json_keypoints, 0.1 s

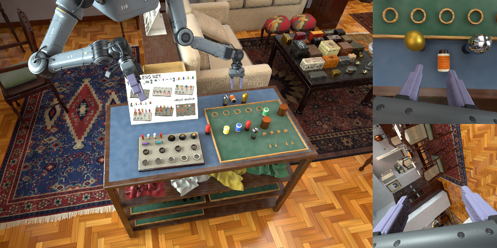R 525 -291 1356, 85 -22 -47, -37 38 -85, 94. L 424 465 918, 33 -16 -93, -62 -78 -8, 45. Base. Camera 1212 -636 2030, -50 43 -75, 64 77 0
{"right": {"points": [422.2, -264.7, 1412.4, 545.8, -312.7, 1404.3, 503.6, -269.5, 1307.6]}, "left": {"points": [385.1, 484.1, 1030.2, 404.2, 439.4, 915.8, 444.4, 489.9, 921.1]}, "base": [0.0, 0.0, 0.000]}

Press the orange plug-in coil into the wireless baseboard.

{"right": {"points": [422.1, -264.8, 1412.4, 545.7, -312.8, 1404.2, 503.6, -269.5, 1307.5]}, "left": {"points": [379.9, 474.3, 1006.1, 410.3, 421.3, 897.9, 444.8, 476.1, 900.1]}, "base": [0.2, -0.1, 0.000]}
